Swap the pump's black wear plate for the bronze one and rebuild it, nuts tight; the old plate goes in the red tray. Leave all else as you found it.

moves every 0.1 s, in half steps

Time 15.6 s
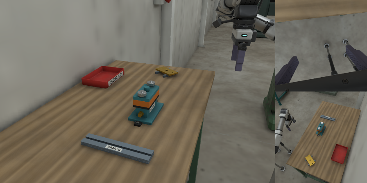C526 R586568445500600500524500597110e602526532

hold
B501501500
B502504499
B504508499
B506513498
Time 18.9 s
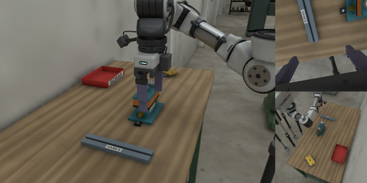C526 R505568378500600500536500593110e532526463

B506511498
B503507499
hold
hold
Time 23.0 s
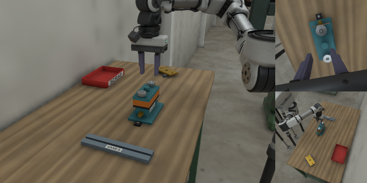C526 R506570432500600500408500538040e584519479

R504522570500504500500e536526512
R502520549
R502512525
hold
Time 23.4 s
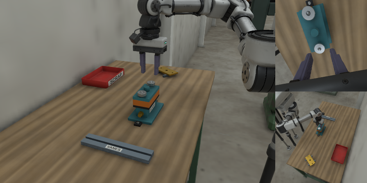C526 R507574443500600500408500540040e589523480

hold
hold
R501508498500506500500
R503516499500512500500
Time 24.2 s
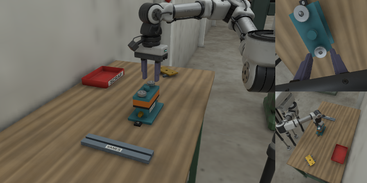C526 R508581442500600500415500553040e590523481

R503532499
R501528498
R500516500
hold
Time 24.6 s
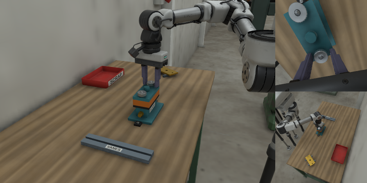C526 R508586442500600500415500553040e590525481

hold
R500498500499500502460
hold
R500500500500500500500
hold
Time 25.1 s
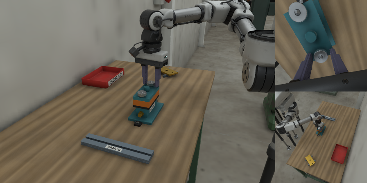C526 R508585442500600500415500553038e590525481

hold
hold
hold
hold
R500500500500454500500
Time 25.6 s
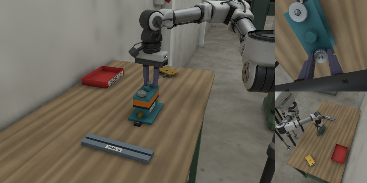C526 R508586442500600500415500552028e590525481

R500500500500408500500e492542514
R500500500500384500500
R500500500500382500500
R500500500500382500500
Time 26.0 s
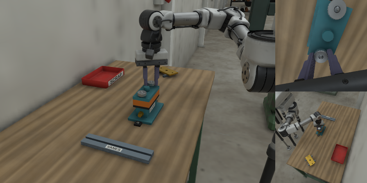C526 R508585442500600500403500475028e588534484

R500500500500380500500
R502500501500380500500
R502500501500382500500e498514504
R502500501500382500500e499508502
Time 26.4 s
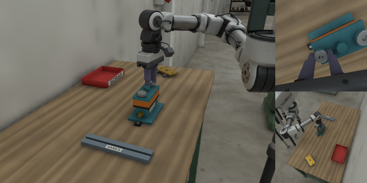C526 R508585442500600500453500412028e587540485

R502500501500382500500e497508501
R502500501500380500500e503498499
R502500501500380500500
R504500502500382500500e504498500
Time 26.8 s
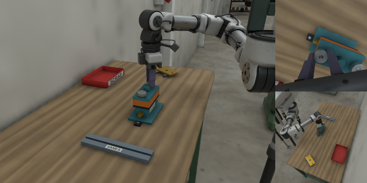C526 R508585442500600500534500406028e586541485

R503500503500382500500e503496499
R503500503500382500500e501496498
R503500503500382500500e503490497
R503500503500382500500
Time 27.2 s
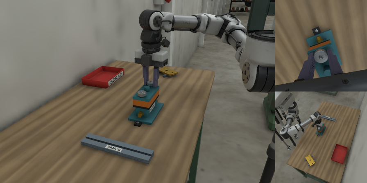C526 R508585442500600499592500461028e587540485

R501500503502380501500e503494499
R500500504502380501500e503494499
R500500504502382501500
R500500504502382501500e503496499
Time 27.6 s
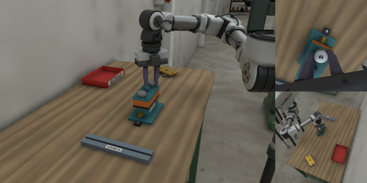C526 R508585442500600500591500541028e587541485

R500500504500382500500e504496500
R500500504500382500500e502502501
R498500504500382500500e500498500
R498500504499380502500
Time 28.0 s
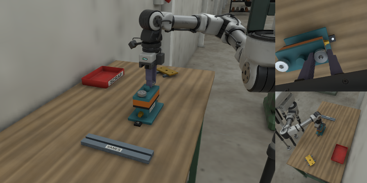C526 R508585442501600500531500595028e587540485

R498500504499388502500e497520503
R499500502499428502500
R499500502500470500500
hold
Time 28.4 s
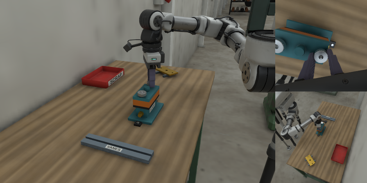C526 R508585442500600500488500599028e586543486

hold
R499500502500502500511
hold
hold
hold
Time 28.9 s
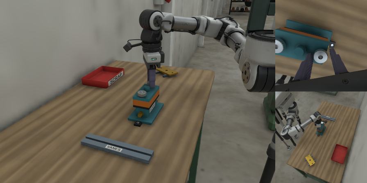C526 R508585442500600500488500599039e586543486

hold
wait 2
R498500499
R499500497500508500500
R499500497500546500500
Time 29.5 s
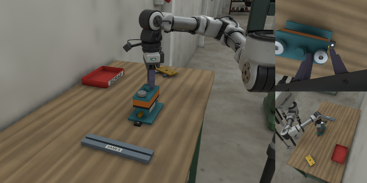C526 R508585442500600500493500600039e586543486

R498500499500588500500
R500500500500612500500
R500500500500618500500
R500500500500618500500
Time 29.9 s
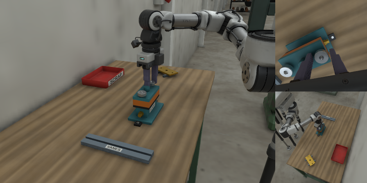C526 R508585442500600500564500577039e587537485

R500500500500618500500
R500500500500618500500
R500500500500618500500e512448483
R500498500500618500500e507468490
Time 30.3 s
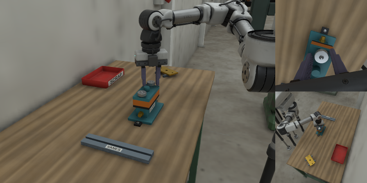C526 R508585442500600500600500505039e589527482

R500500500500618500500e504486495
R500500500500618500500e501506503
R500500500500618500500e502502501
R500500500500618500500e499506502
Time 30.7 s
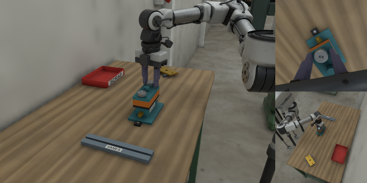C526 R508585442500600500571500430039e590526482

R500500500500618500500e500500500
R500500500500618500500e501494498
R500500500500620500500e500498500
R500500500500620500500e500500500
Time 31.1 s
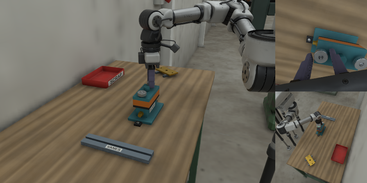C526 R508585442500600500496500400039e590526481

R500500500500618500500e499506502
R500500500500618500500e501498498
R500500500500618500500e499504502
R500500500500618500500e503490497
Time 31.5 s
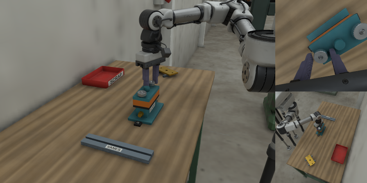C526 R508585442500600500424500435039e590526482

R500500500500618500500e499504502
R500500500500618500500e501496498
R500500500500618500500e497508503
R500500500500618500500e501494498
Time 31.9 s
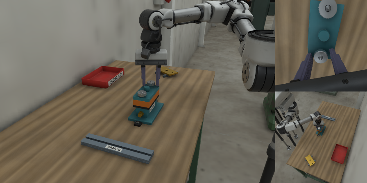C526 R508585442500600500401500511039e590526482

R500500500498610499500
R500500500500574500500
hold
hold
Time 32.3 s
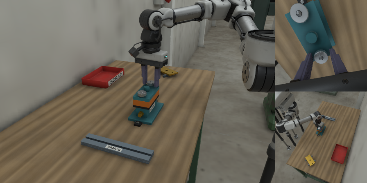C526 R508585442500600500415499552039e590522480

R500500500498500499461
R500500500
hold
hold
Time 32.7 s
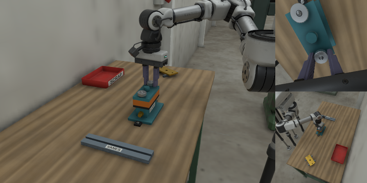C526 R508585442500600500415500552029e590522480

hold
hold
R500500500502492501500
R500500500502452501500
R500500500500410500500
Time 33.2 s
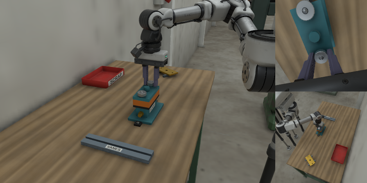C526 R508585442500600500406500533028e590523481

R499500502500386500500e492552518
R499500502500382500500
R499500502500380500500
R497500501500380500500
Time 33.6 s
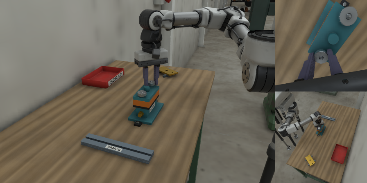C526 R508585442500600500412500453028e588533484

R497500501499380502500
R497500501499380502500
R497500501499380502500e497516503
R497500501499380502500
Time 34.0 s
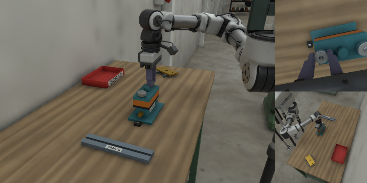C526 R508585442500600500476500403028e587540485

R497500501499380502500e499510502
R498500499499380502500e503496499
R498500499499380502500
R498500499500380500500e503490499
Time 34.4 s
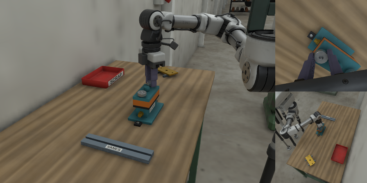C526 R508585442500600500556500417028e587540485

R498500499500380500500e500498500
R498500499500380500500e502500501
R498500499500380500500e500500500
R498500499500380500500
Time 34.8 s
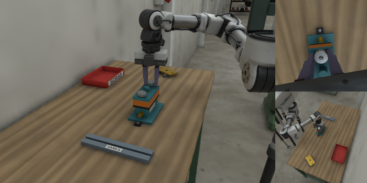C526 R508585442500600500599500486028e587540485

R498500499500380500500e502498501
R498500499500380500500e502498501
R498500499500380500500e502498501
R498500499498380499500e504492500
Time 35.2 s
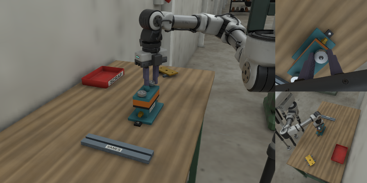C526 R508585442500600500577500564028e586540485

R498500499498380499500
R500500500500380500500e500500500
R500500500500380500500e502500501
R500500500500388500500
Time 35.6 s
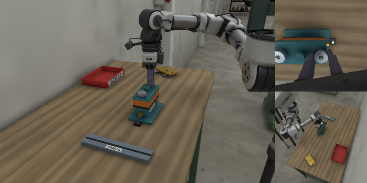C526 R508585442500600500504500600028e586540485

R500500500500426500500
hold
R500500500500494500500
hold
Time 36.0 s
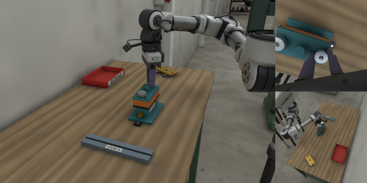C526 R508585442500600500481500598028e586542486

hold
R500500500500500500511
hold
hold
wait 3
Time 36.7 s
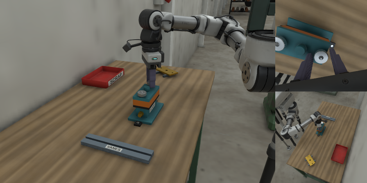C526 R508585442500600500481500598039e586542486

R500500500500526500500
R500500500500570500500
R500500500500604500500e512460492
R500500500500618500500
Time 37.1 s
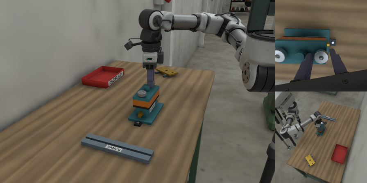C526 R508585442500600500522500598039e587538485

R500500500500620500500
R500500500500620500500
R500500500500620500500
R500500500500620500500
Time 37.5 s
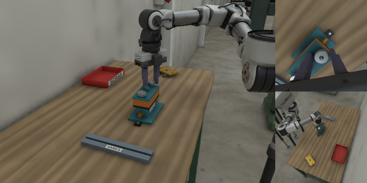C526 R508585442500600500587500549039e589529483

R500498500499620502500e505482494
R500500500499620502500e503492497
R500500500500620500500e498510504
R500500500500620500500e499496497
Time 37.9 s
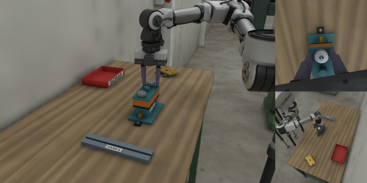C526 R508585442500600500595500468039e590526482

R500500500500618500500e499508502
R500500500500618500500
R500500500500620500500e499502502
R500500500500620500500e503494499
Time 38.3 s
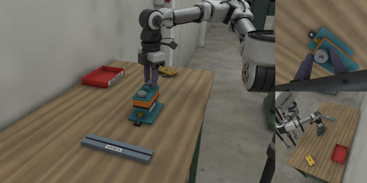C526 R508585442500600500540500408039e590525481

R500500500500620500500e498510504
R500500500500620500500e501496498
R500500500500620500500e499506502
R500500500500620500500e498498499
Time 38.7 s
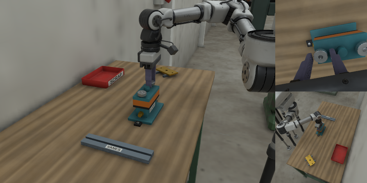C526 R508585442500600500459500409039e590526481

R500500500500620500500e498508504
R500500500500620500500e500498500
R500502500500620500500e501496498
R500500500500620500500e501494498
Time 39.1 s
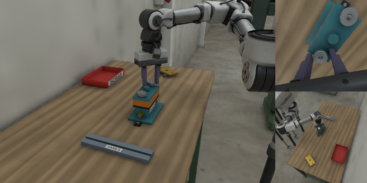C526 R508585442500600500405500469039e590526482

R500500500500620500500e500500500
R500500500500620500500e499504502
R500500500500594500500
R500500500500550500500
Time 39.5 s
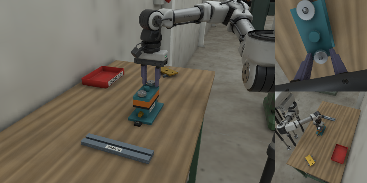C526 R508585442500600500411500546039e590526481

hold
R500500500
R500500500500498500461
hold
hold
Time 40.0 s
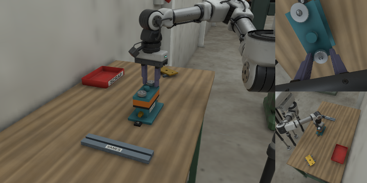C526 R508585442500600500414500551039e590525481

hold
hold
hold
R498498499500476500500
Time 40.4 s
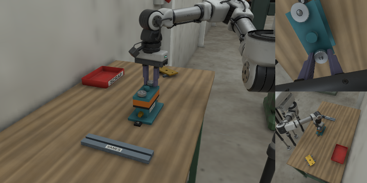C526 R508585442500600500414500551029e590525481

R498498499500432500500
R500498500500396500500
R500498500500382500500e491552516
R500498500498378499500
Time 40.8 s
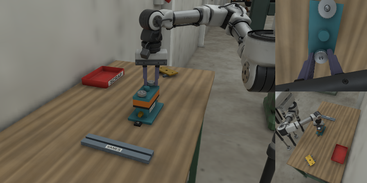C526 R508585442500600501400500493029e589532483

R498500499498380499500
R498500499500380500500
R497500501500380500500e495524506
R497500501500380500500e499504502
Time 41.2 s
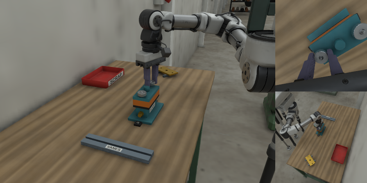C526 R508585442500600500439500421029e587540485

R498500499499380502500
R498500499499380502500e503496499
R498500499500380500500
R498500499499380502500e501496498
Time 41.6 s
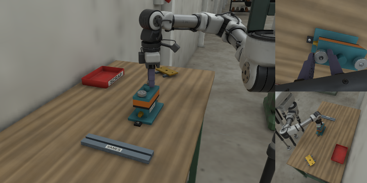C526 R508585442500600500518500402029e587540485

R498500499499380502500e503496499
R498500499500380500500
R498498499500380500500e500498500
R498500499500380500500e500500500
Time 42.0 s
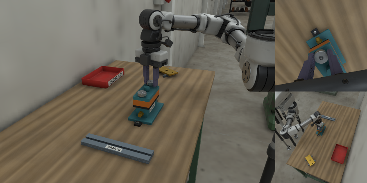C526 R508585442500600500585500447029e586540485

R498500499500380500500e500498500
R498500499498380499500e500498500
R498500499498380499500
R498500499500380500500e498498499
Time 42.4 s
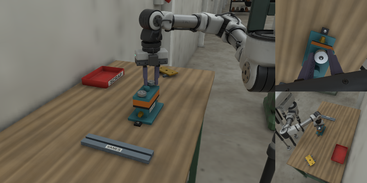C526 R508585442500600500596500528029e586540485

R498500499500380500500e500498500
R498500499500380500500e503492499
R500500500500380500500e503494499
R500500500500380500500
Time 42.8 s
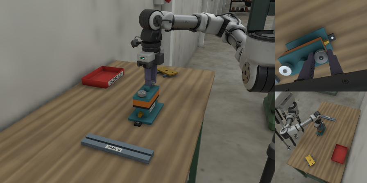C526 R508585442500600500553500585029e587540485

R500500500500380500500
R500500500500404500500
R500500500500448500500
hold
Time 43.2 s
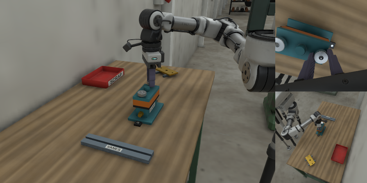C526 R508585442500600500482500598029e585545486

hold
hold
R500500500500500500511
hold
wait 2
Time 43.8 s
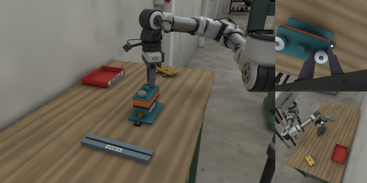C526 R508585442500600500481500598036e585545486

hold
hold
R500500500500526500500
R500500500500570500500e509470495
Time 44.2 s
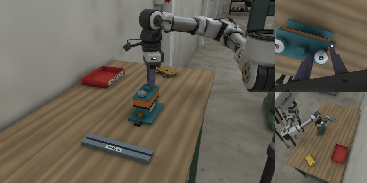C526 R508585442500600500492500600040e585544486

R500500500500604500500
R500498500500618500500
R498498499500620500500
R500500500500620500500
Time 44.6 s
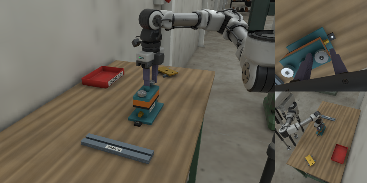C526 R508585442500600500567500574040e587536484

R500500500500620500500
R500500500499620502500
R500500500499620502500
R500500500500620500500e504484495
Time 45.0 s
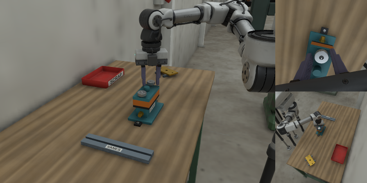C526 R508585442500600500600500500040e590527482

R500500500498620499500
R500500500498620499500e499506502
R500500500500620500500
R500500500500618500500e499504502
